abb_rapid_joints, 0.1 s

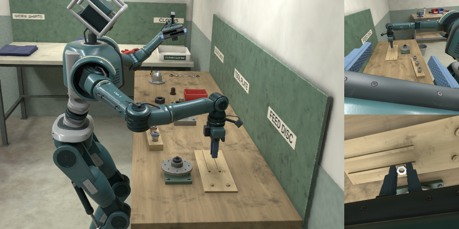R joints 69 56 -64 79 -104 96 18, 517 -399 74, 0 -1 -100, 2 -100 1, 18. L joints 49 54 -4 91 -37 90 -61, 412 270 399, -2 -100 -7, -96 4 -28, 110. Torso joints 386. Base. Camera 215 -1731 758, 9 93 -36, 100 -9 4
T_ROB_R: MoveAbsJ [69.3,56.3,-63.7,78.9,-103.6,96.4,18.0], vmax, fine, tool0;
T_ROB_R: g_MoveTo 18.4;
T_ROB_L: MoveAbsJ [48.5,54.4,-4.2,91.4,-37.3,90.2,-60.7], vmax, fine, tool0;
T_ROB_L: g_MoveTo 110.0;
Set_torso [386.1];
Set_base [0.0,0.0,0.0];

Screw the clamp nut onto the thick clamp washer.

T_ROB_R: MoveAbsJ [70.4,54.9,-64.0,81.8,-102.8,98.1,12.4], vmax, fine, tool0;
T_ROB_R: g_MoveTo 9.4;
Set_base [0.1,0.0,0.0];
